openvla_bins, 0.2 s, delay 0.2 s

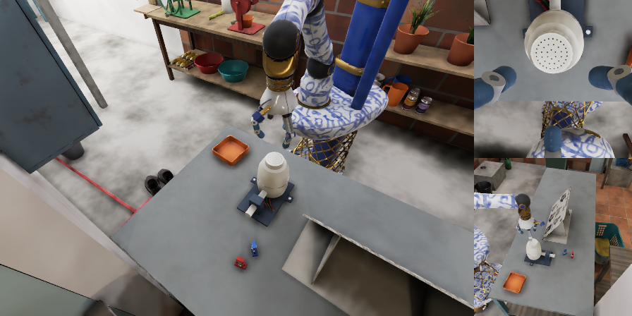R 114 -67 659, 10 69 72, -37 -64 67, 71, tips 0 -44 147, 38 22 146, -38 22 146. Camera 716, -5 -65 -76

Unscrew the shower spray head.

129 129 128 129 129 129 128 128 128 128 128 128 128 128 128 128
